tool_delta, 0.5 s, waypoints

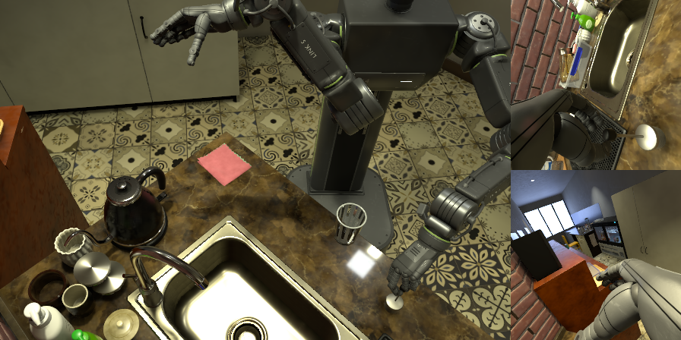R -147 507 675, -60 48 -64, -73 0 69, 81, tips 13 -10 103, 18 89 104, 3 90 105, -11 90 102, -24 88 86. L 329 919 396, 13 92 -36, 92 3 40, 22, tips 13 -23 104, 19 -58 105, 5 -59 105, -8 -34 55, -18 -33 49. Camera 1847, 0 79 61, 100 0 0

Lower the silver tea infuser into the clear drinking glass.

R500499499500500500500 L505500513500500500505t499503501i501498500m500500500r500500500l500500501
